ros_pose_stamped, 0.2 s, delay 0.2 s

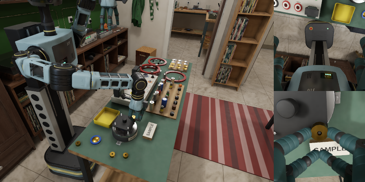R 602 -213 103, 0 0 -100, 25 97 0, 18, tips 19 -17 131, 19 18 131, -19 6 127, -19 -6 127. L 412 -1 510, 0 0 -100, 0 -100 0, 112, tips 19 66 131, 19 -66 131, -19 -66 131, -19 66 131. Base. Camera 702 -811 680, -14 82 -56, 98 19 3
right_pose: {position: {x: 0.6020, y: -0.2131, z: 0.1034}, orientation: {x: 0.126, y: 0.992, z: 0.001, w: 0.000}}
right_gripper: {position: 0.0184}
right_thumb: {thumb_x: 0.0185, thumb_y: -0.0171, thumb_z: 0.1307}
right_index: {index_x: 0.0186, index_y: 0.0175, index_z: 0.1312}
right_middle: {middle_x: -0.0186, middle_y: 0.0058, middle_z: 0.1271}
right_ring: {ring_x: -0.0186, ring_y: -0.0064, ring_z: 0.1270}
left_pose: {position: {x: 0.4121, y: -0.0005, z: 0.5099}, orientation: {x: -1.000, y: 0.000, z: 0.000, w: 0.001}}
left_gripper: {position: 0.1117}
left_thumb: {thumb_x: 0.0186, thumb_y: 0.0661, thumb_z: 0.1310}
left_index: {index_x: 0.0186, index_y: -0.0661, index_z: 0.1310}
left_middle: {middle_x: -0.0186, middle_y: -0.0661, middle_z: 0.1310}
left_ring: {ring_x: -0.0186, ring_y: 0.0661, ring_z: 0.1310}
base: {forward: 0.0000, left: 0.0000, turn_left: 0.000}

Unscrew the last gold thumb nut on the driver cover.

right_pose: {position: {x: 0.5954, y: -0.1942, z: 0.1039}, orientation: {x: -0.418, y: 0.908, z: 0.000, w: -0.001}}
right_gripper: {position: 0.0032}
right_thumb: {thumb_x: 0.0184, thumb_y: -0.0060, thumb_z: 0.1266}
right_index: {index_x: 0.0186, index_y: 0.0009, index_z: 0.1247}
right_middle: {middle_x: -0.0186, middle_y: 0.0023, middle_z: 0.1251}
right_ring: {ring_x: -0.0186, ring_y: -0.0030, ring_z: 0.1256}
left_pose: {position: {x: 0.4119, y: -0.0001, z: 0.5100}, orientation: {x: -1.000, y: 0.000, z: 0.000, w: 0.001}}
